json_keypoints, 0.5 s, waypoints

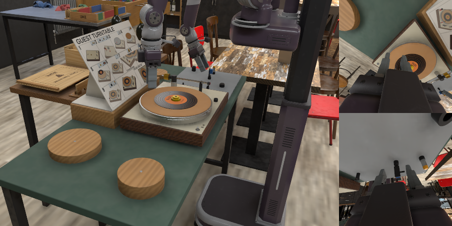R 331 -244 63, -50 1 -87, 0 -100 -1, 56. L 339 422 212, 1 0 -100, 56 -83 1, 32. Base. Camera -88 1332 608, 33 -83 -46, -93 -38 2
{"right": {"points": [391.2, -245.0, 166.6, 331.5, -205.7, 62.9, 331.3, -282.0, 62.2]}, "left": {"points": [338.0, 422.4, 331.7, 353.9, 400.5, 211.9, 324.8, 443.4, 211.4]}, "base": [0.0, 0.0, 0.000]}

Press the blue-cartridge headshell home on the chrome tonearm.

{"right": {"points": [384.5, -245.5, 153.5, 325.2, -206.5, 49.4, 325.2, -282.9, 48.9]}, "left": {"points": [338.2, 422.6, 331.6, 354.0, 400.7, 211.8, 325.0, 443.5, 211.3]}, "base": [0.0, -0.1, 0.000]}
